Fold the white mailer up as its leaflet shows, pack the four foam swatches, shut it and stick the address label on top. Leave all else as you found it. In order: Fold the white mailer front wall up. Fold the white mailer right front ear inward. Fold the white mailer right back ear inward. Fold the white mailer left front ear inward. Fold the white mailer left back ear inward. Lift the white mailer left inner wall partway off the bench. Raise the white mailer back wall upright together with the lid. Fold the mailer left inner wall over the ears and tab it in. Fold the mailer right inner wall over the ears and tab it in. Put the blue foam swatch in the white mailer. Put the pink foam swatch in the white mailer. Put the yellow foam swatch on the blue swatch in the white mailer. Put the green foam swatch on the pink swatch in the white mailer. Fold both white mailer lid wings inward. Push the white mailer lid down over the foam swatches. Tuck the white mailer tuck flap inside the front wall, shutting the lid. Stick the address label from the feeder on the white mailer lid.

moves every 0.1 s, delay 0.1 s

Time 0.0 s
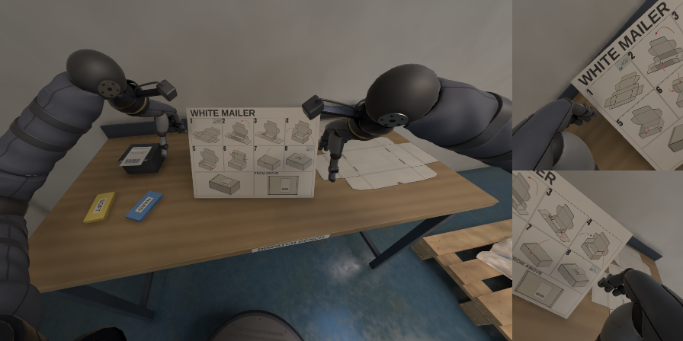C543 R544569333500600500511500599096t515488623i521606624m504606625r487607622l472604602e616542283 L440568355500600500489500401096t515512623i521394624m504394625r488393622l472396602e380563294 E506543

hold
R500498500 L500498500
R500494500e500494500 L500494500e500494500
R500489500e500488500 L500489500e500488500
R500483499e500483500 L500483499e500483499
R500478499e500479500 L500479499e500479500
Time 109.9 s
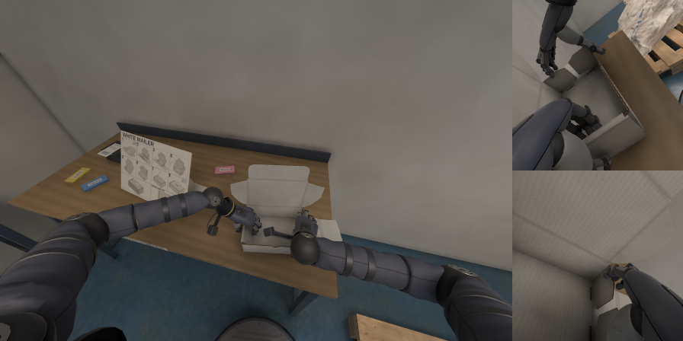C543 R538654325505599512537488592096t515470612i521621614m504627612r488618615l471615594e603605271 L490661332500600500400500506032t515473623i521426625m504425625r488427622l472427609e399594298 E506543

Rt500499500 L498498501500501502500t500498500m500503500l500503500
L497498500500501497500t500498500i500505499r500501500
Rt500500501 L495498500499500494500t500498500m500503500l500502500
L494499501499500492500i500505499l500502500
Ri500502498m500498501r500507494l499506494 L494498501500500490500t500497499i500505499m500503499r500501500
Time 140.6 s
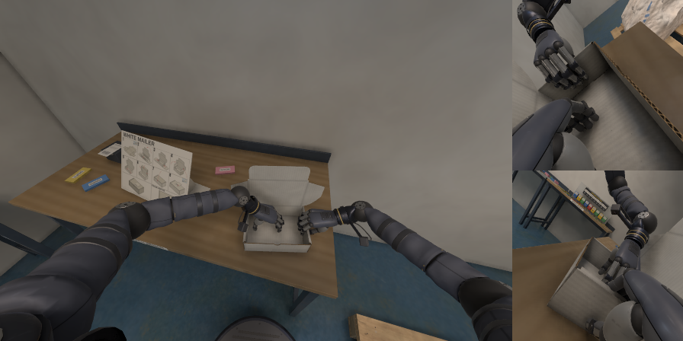C543 R548662331461592501408461504006t515535624i521556624m504557624r488563620l473564609e614600265 L511666338500600501400500504079t515501624i521404624m505410623r487406622l473405607e419596308 E506543

R497503502499500481500t502526488m500496497r500499500l499498500
R496505502499500481500t502526489i499486495m500493497l500499500
R495507502499500482500
R496508502499500482500m501493497l500499500
R496510502499500483500
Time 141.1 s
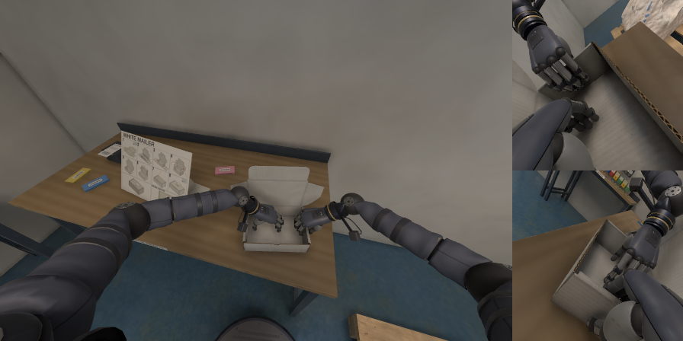C543 R548662332494600500400494504004t515537624i520556624m504556624r488562620l473562609e614593272 L511666339500600501400500504079t515502624i521405624m504411623r487406622l473405607e419597309 E506543

R497512502499500484500
R498511502499500490500
Rt501527488i501490496m500497499r500499500l500499500
hold
R501511501499500499500
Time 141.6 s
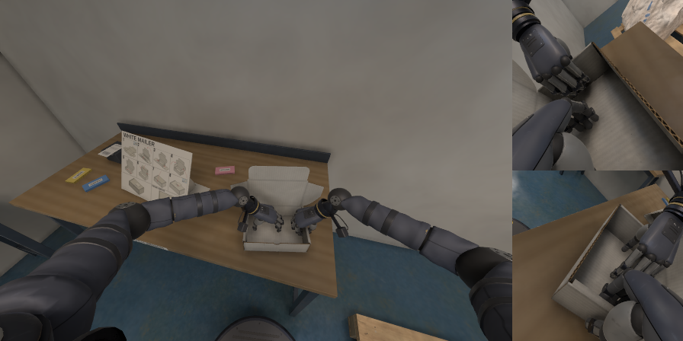C543 R547663332512599500401512504004t516536624i521554624m505555623r488562620l472561609e612592276 L511666339500600501400500504079t515502624i520405624m504411623r487406622l473405607e419597309 E506543

hold
R501510501t500521491i499493497l500499500
R502509501499500503500t500507498i500498499m500499500
R503507501499500507500t500499500i500501500m500501500r500501500l500501500
R503505501499500508500t500498500i500502500m500502500r500503500l500503500
R502504501499500506500t500497500i500503500m500504500r500504500l500505500e504500495
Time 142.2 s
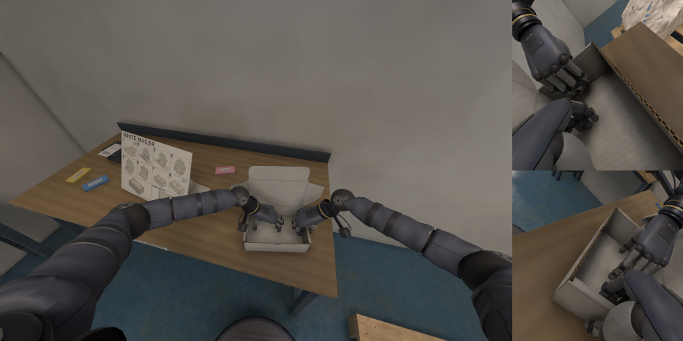C543 R547663332505600500400505504007t516534625i522556624m505556623r488562620l473561609e613592274 L511666338500600501400500504079t515502624i521404624m504411623r487406622l473405607e419597309 E506543

R501502501500500504500t500497500i500504500m500505500r500505500l500505500
R500500501t499488500i500514501m500513502r500511501l500510500
R500499501i500514501m500512502r500511501l500510500
R500499502m500509502r500506501l500508500
R499498502t500497500r499500500
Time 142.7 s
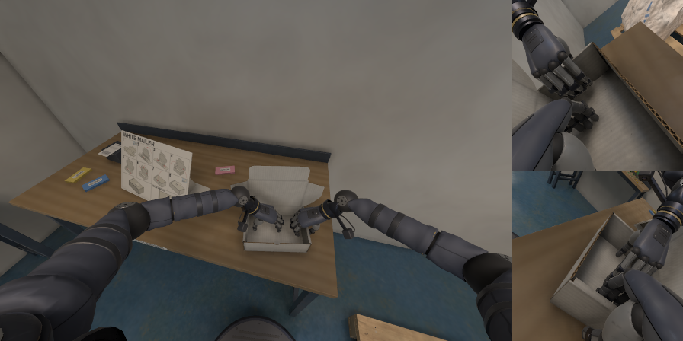C543 R547662332500600500400500504032t515522625i521570625m505569625r488574621l473573609e614592273 L511666338500600501400500504079t515502624i521404624m504411623r487406622l473405607e419596308 E506543

R499493502m499502500
R500474502
R502457502499500501500
R515462502499500507500
R527480502500500513500
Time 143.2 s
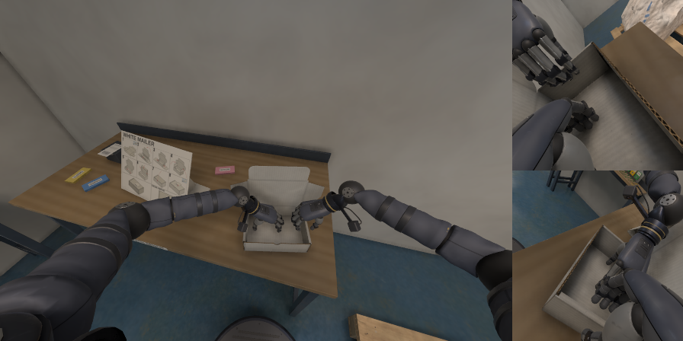C543 R547648332498600500400498504036t515521625i522572625m504572625r487573621l473575609e617588272 L511666338500600501400500504079t515502624i521404624m504411623r487406622l473405607e419596308 E506543

R522498502500500511500
R509509502
R501513502
R500512503
R501512502m500501501
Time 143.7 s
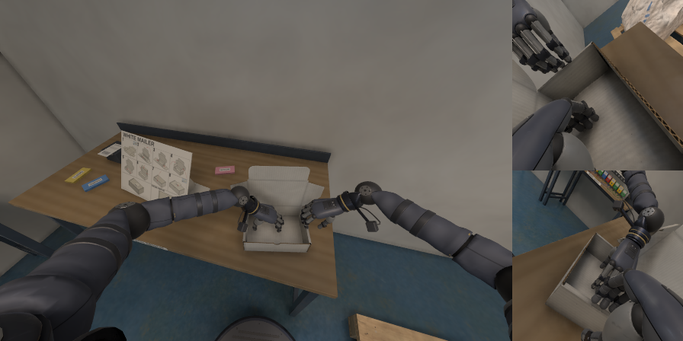C543 R553647331486599501401486504036t515521625i522572625m504571624r487573621l473575609e621588267 L511666338500600501400500504079t515501624i521404624m504411623r487406622l473405607e419596308 E506543

R502514502i499501500m500502502
R502516502i499501501m500502503
R502517502
Ri500501501
R503516502m500503504
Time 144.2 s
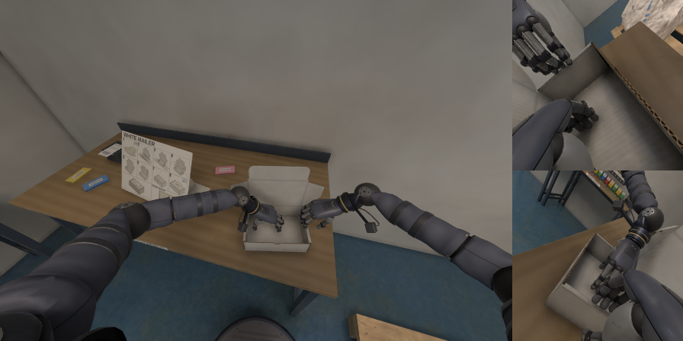C543 R553648332485599502401484504036t515521625i521573626m504570622r487573621l473575609e620589267 L511666339500600501400499504079t515501624i520404624m504410623r487406622l473405607e419597309 E506543

Rm500504505
hold
R503514502
R503505502m499505506e501495502
R502494500498501497500t500497499i500504499m499511506r500504500l500504500e505490500 L495515500
R497480494497508497500t500488499i500512499m499517504r500512500l500512500e512485493 L495495500498500504500e497490505
R491469487497516496500t500484500i500516500m500519499r501515501l500516499 L495471499499500503500
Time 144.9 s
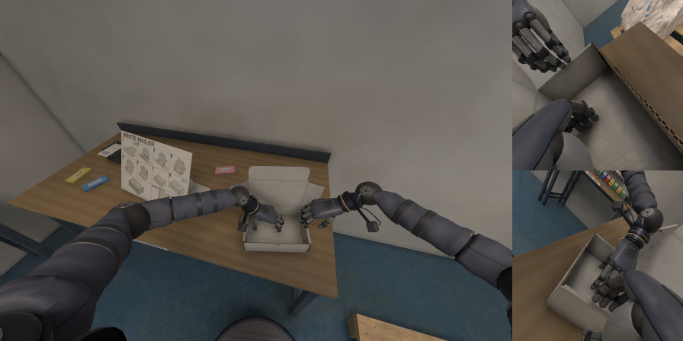C543 R552644329487599500401487509047t515517624i521578625m504581628r487578621l473580609e622585264 L509665337498600500400498504078t515501624i521406625m504408625r487406622l473405607e418595308 E506543

R487474478498523494500i500512500m500510497r500512500l500511499 L498450499500500501500t500499500i500501500m500499500
R484487471497527493500m500503497 L497443497500500500500t500497500i500502501m500502500r500503500l500502501
R482496469497528494500 L488451492500499499500t500495501i500504501m500501500
R481500471497528495500r500501500l500501500e502508486 L477461487499497499500t500498500i500502500m500502500r500502500
R481502472496530495500e496523487 L465475481499496500500t500496500i500503500m500501500
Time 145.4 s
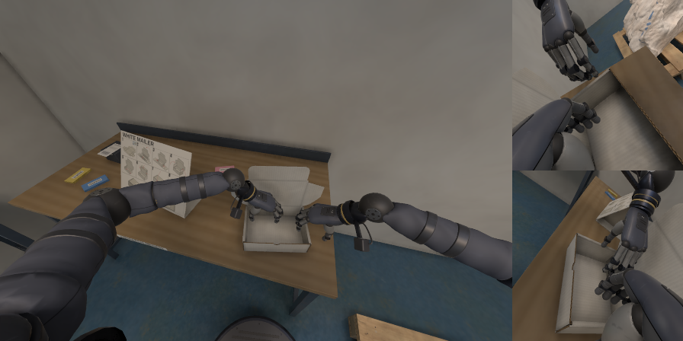C543 R544637315498600499415499553071t515504624i521590625m504590625r487590621l473592608e628580255 L504639334499600500400499502072t515497625i521410626m504409625r487409622l473407608e407584309 E506543

R481501471497532494500e489529494 L456488475499495501500t500493500i500504500m500502500
R486499479498524495500 L451497470499494502500t500501500i500499500m501500500
R494499491500512498500 L449500469499494502500
R499501499500503499500 L450502470500494502500m500499500e457483462
L451502471500494503500
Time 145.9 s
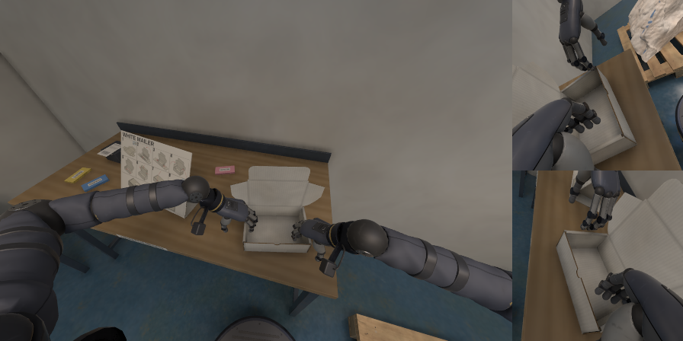C543 R539637307503600496438505578071t515504625i521590625m504590625r487590621l473592608e625589254 L479636319497600500400497491072t515496625i521410625m504409625r487409622l473407608e382577292 E506543

L451501471499494503500
L450501470499494502500
L450501470499494502500
L450502469499494502500
L458509466499495502500
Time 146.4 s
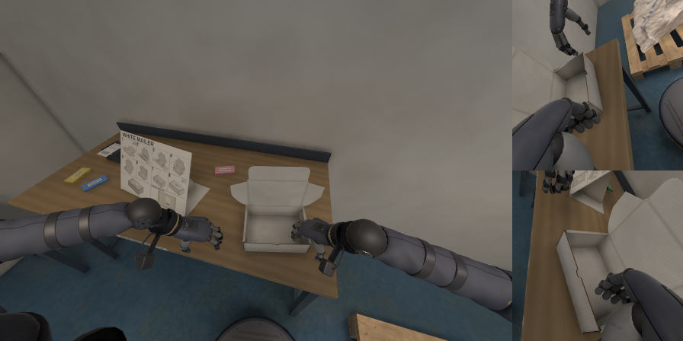C543 R539637307503600495438506578071t515504625i521590625m504590625r487590621l473592608e625589254 L451637303493600498402493480072t515497625i521410625m504409625r487409622l473407608e365563265 E506543

L470519461499496502500
L483519469
L493509486
L499502498500500500500
hold
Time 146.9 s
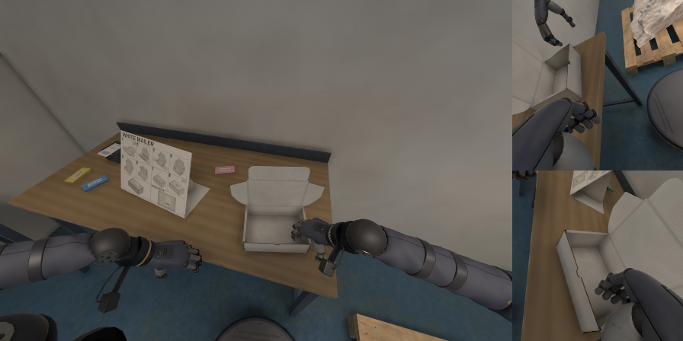C543 R539637307503600495438506578071t515504625i521590625m504590625r487590621l473592608e625589254 L442643291492600498403491476072t515497625i521410625m504409625r487409622l473407608e361556254 E506543

L500501500
hold
R500500499
R501499498
R501498497
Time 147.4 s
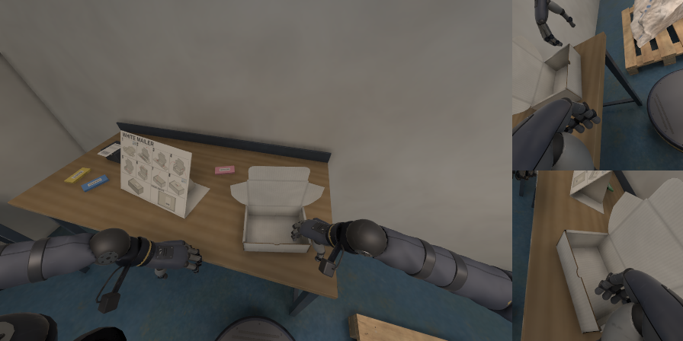C543 R539637307503600495438506578071t515504625i521590625m504590625r487590621l473592608e625589254 L442643291492600498403491476072t515497625i521410625m504409625r487409622l473407608e361556254 E506543

hold
R500500499
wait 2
E503500
E520502
E549505
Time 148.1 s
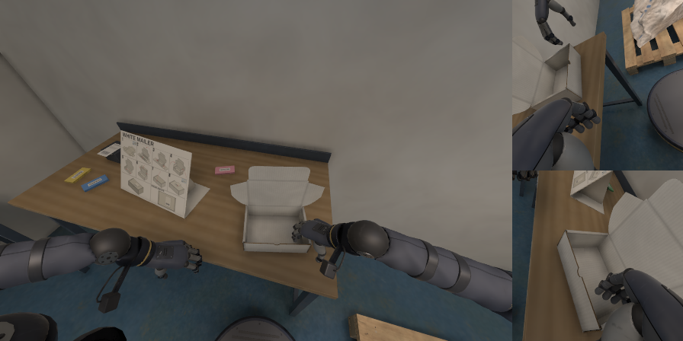C543 R539637306503600495438506578071t515504625i521590625m504590625r487590621l473592608e625588253 L442643292492600498403491477072t515497625i521410625m504409625r487409622l473407608e361557254 E506543

E583509
E612512
E627514
E627514
E610512
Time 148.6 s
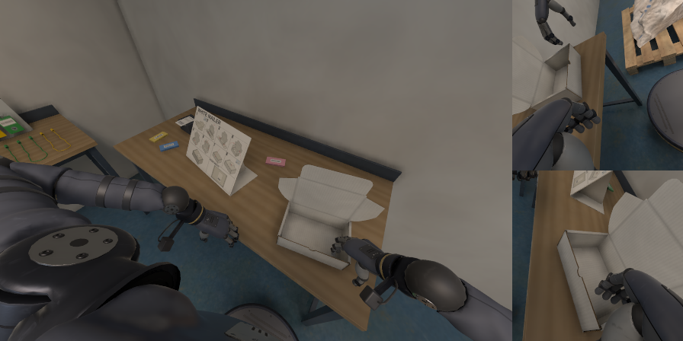C546 R571636277501600494483506598071t515504625i521590625m504590625r487590621l473592608e621587190 L479642311492600502404491526072t515497625i521410625m504409625r487409622l473407608e390555318 E535547

E579508
hold
hold
hold
hold
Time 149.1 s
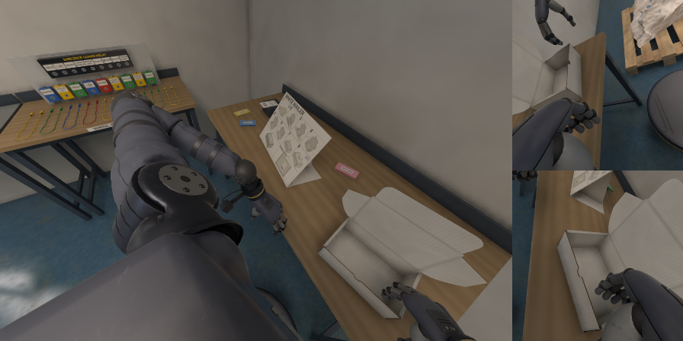C548 R582635251499600494517506598071t515504625i521590625m504590625r487590621l473592608e600586151 L507641314493600505418491557072t515497625i521410625m504409625r487409622l473407608e425555349 E554549

hold
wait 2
B500500499
B500500495
B500500489
B500500482
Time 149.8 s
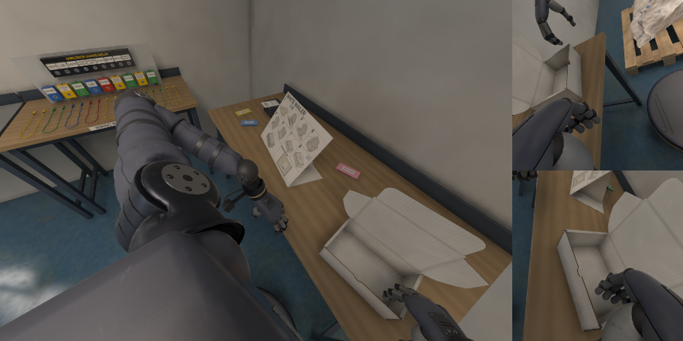C548 R582635250499600494517506598071t515504625i521590625m504590625r487590621l473592608e600586151 L508641314493600505418491557072t515497625i521410625m504409625r487409622l473407608e425555349 E554549

B500500476
B500500470
R500500499 B500500465
L501500500 B500500459
B500500454
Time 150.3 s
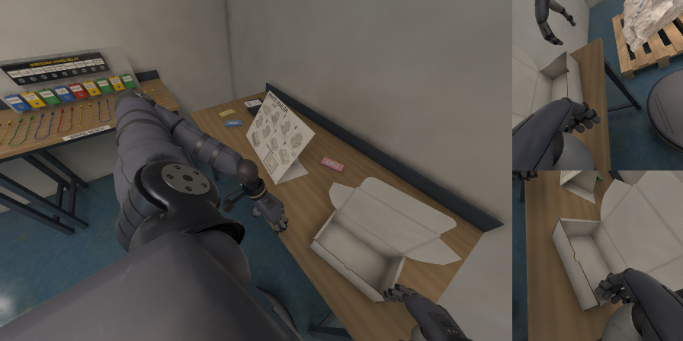C548 R582635250499600494517506598071t515504625i521590625m504590625r487590621l473592608e601586153 L507641314493600505418491557072t515497625i521410625m504409625r487409622l473407608e424555349 E554549

B500500449
B500500444
L500499499 B500500439
R501500499 B500500435
B500500431
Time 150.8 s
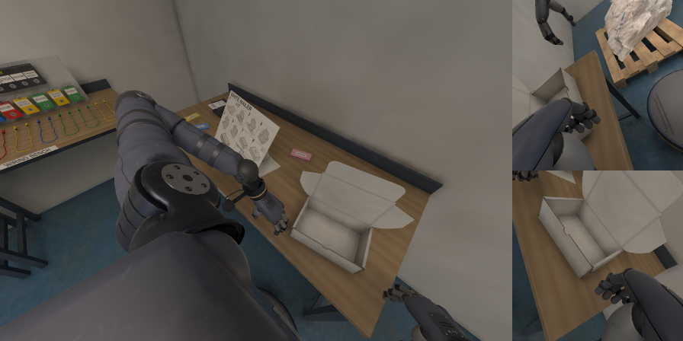C548 R582635250499600494517506598071t515504625i521590625m504590625r487590621l473592608e600586151 L508641313493600505418491557072t515497625i521410625m504409625r487409622l473407608e426555350 E554549

L500500500500501500500 B500500428
B500500425
B500500422
B500500419
B500500417
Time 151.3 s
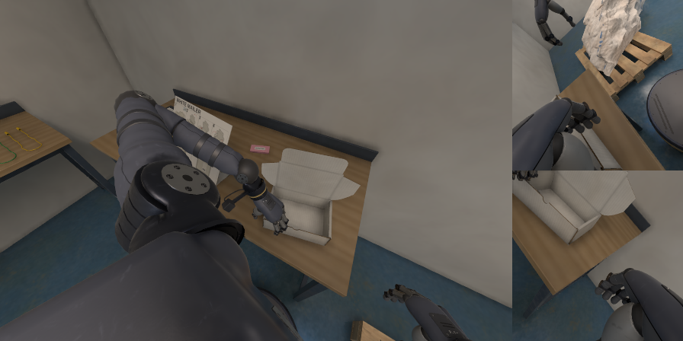C548 R583635250499600494517506598071t515504625i521590625m504590625r487590621l473592608e602586154 L508641314493600505419491558072t515497625i521410625m504409625r487409622l473407608e422555348 E554549

B500500415
B500500414
B500500414
B500500414
B500500413
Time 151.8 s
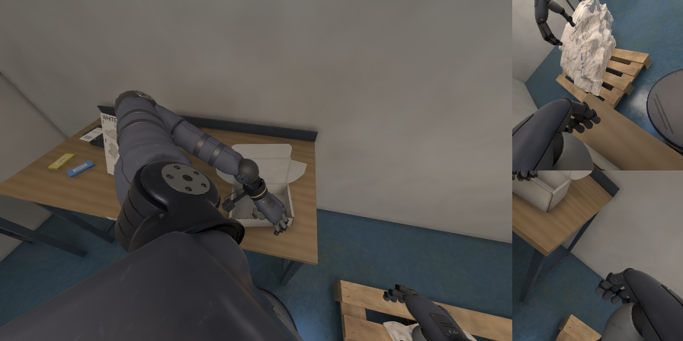C548 R583635250499600495517506598071t515504625i521590625m504590625r487590621l473592608e600586151 L508641314493600505419491558072t515497625i521410625m504409625r487409622l473407608e426555350 E554549

B500500414
B500500415
B500500417
L500500500 B500500419
B500500422
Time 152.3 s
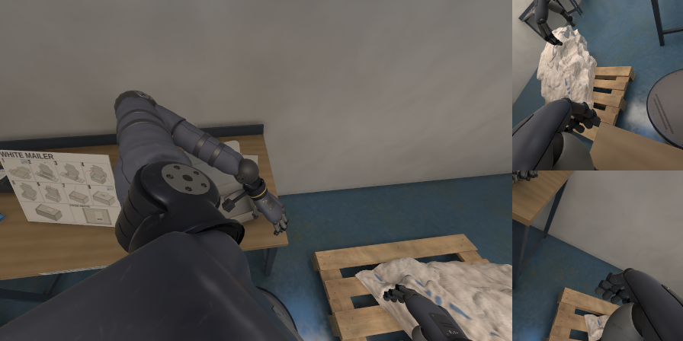C548 R583635250499600495517506598071t515504625i521590625m504590625r487590621l473592608e602586154 L508641314493600505419491558072t515497625i521410625m504409625r487409622l473407608e422555348 E554549

B500500425
B500500428
B500500431
B500500435
B500500440
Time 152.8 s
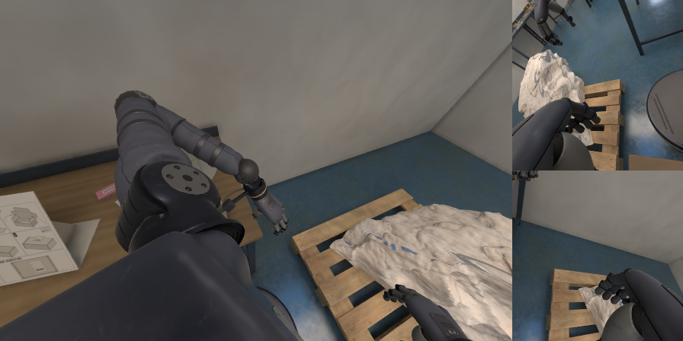C548 R583635250499600495517506598071t515504625i521590625m504590625r487590621l473592608e602586153 L508641314493600505419491558072t515497625i521410625m504409625r487409622l473407608e423555348 E554549

B500500445
B500500449
B500500454
B500500460
B500500466
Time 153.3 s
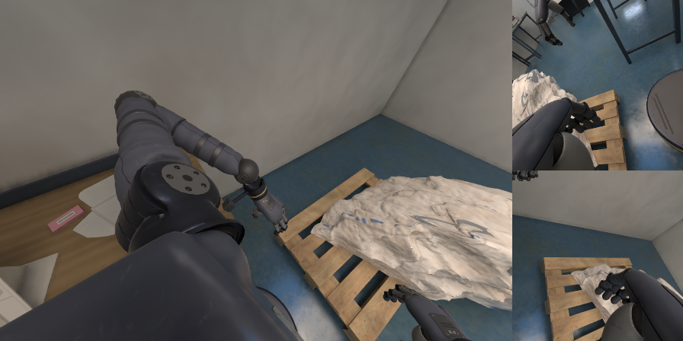C548 R583635250499600495517506598071t515504625i521590625m504590625r487590621l473592608e600586151 L508641314493600505419491558072t515497625i521410625m504409625r487409622l473407608e426555350 E554549

R499500501 L499500500 B500500471
B500500477
B500500483
L499500500500499500500 B500500490
B500500496
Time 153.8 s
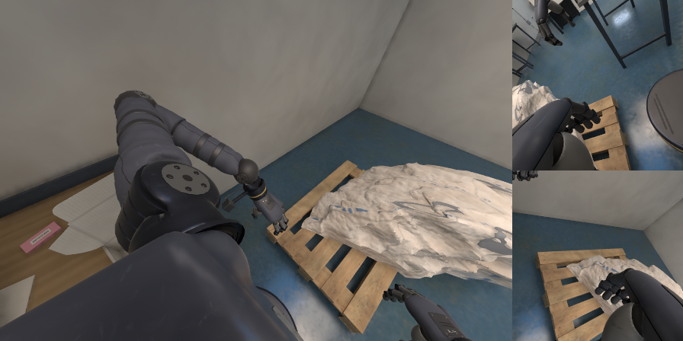C548 R582635250499600495517506598071t515504625i521590625m504590625r487590621l473592608e600586151 L508641314493600505419491557072t515497625i521410625m504409625r487409622l473407608e426555350 E554549

B498500499
B494500500
B489500500
B484500501
B480500501
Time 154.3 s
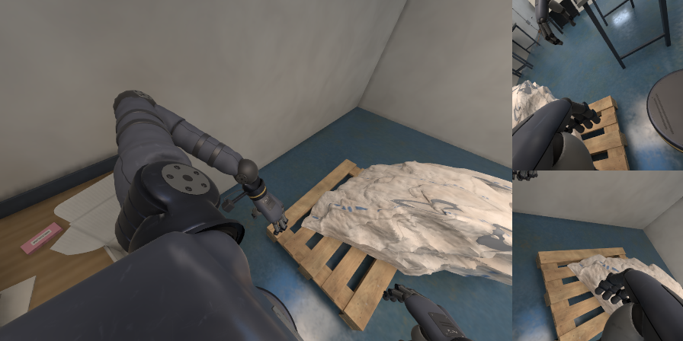C548 R582635250499600494517506598071t515504625i521590625m504590625r487590621l473592608e599586151 L507641313492600504418491557072t515497625i521410625m504409625r487409622l473407608e425555349 E554549

B475500500
B471500500
B466500500
B462500500
B458500500
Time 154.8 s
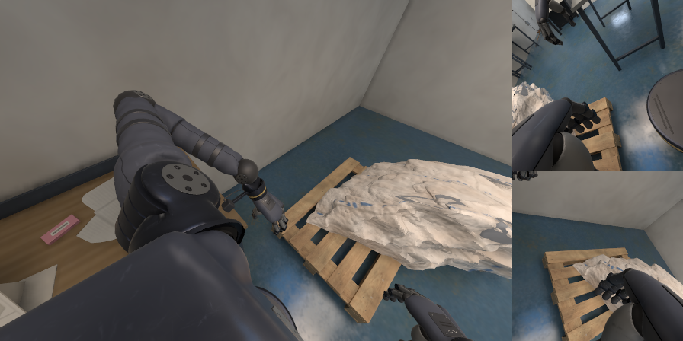C548 R582635250499600494517506598071t515504625i521590625m504590625r487590621l473592608e601586152 L507641313492600504418491557072t515497625i521410625m504409625r487409622l473407608e427555350 E554549

B454500500
B450500500
B447500500
R499499500 B444500500
B440500500
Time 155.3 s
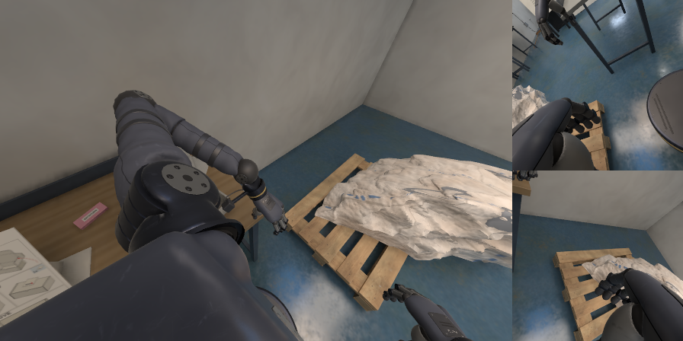C548 R582635250499600494517506598071t515504625i521590625m504590625r487590621l473592608e600586151 L507641314493600505418491557072t515497625i521410625m504409625r487409622l473407608e426555349 E554549

B437500500
B435500501
B433500501
B431500500
B429500500
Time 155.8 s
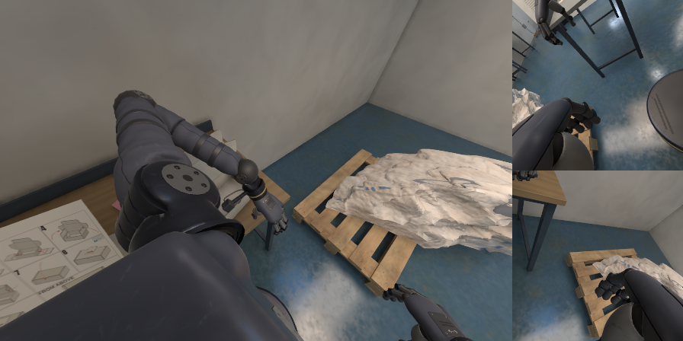C548 R582635250499600494517506598071t515504625i521590625m504590625r487590621l473592608e600587151 L507641314493600505418491557072t515497625i521410625m504409625r487409622l473407608e426555349 E554549

B427500500
B426500500
B425500500
B424500500
B424500500
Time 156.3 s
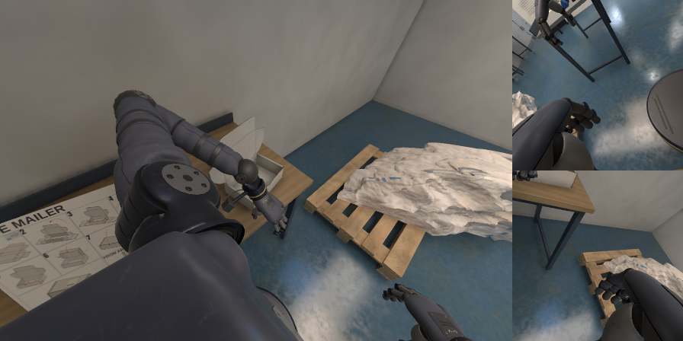C548 R582635250499600494517506598071t515504625i521590625m504590625r487590621l473592608e600587151 L507641314493600505418491557072t515497625i521410625m504409625r487409622l473407608e426555350 E554549

B424500500
B424500500
B425500500
B426500500
B427500500
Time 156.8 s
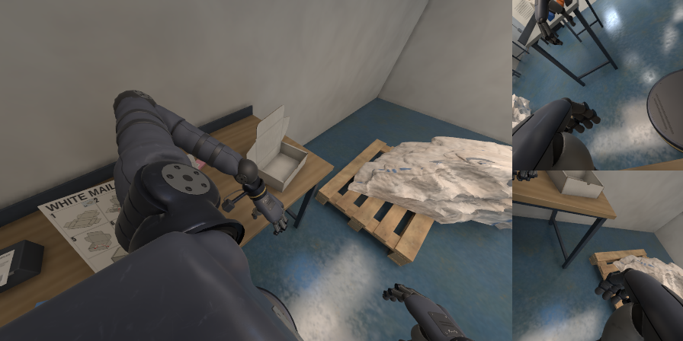C548 R582635250499600495517506598071t515504625i521590625m504590625r487590621l473592608e603587154 L508641314493600505418491557072t515497625i521410625m504409625r487409622l473407608e429555352 E554549

B428500500
B430500501
B432500501
B435500500
B437500500
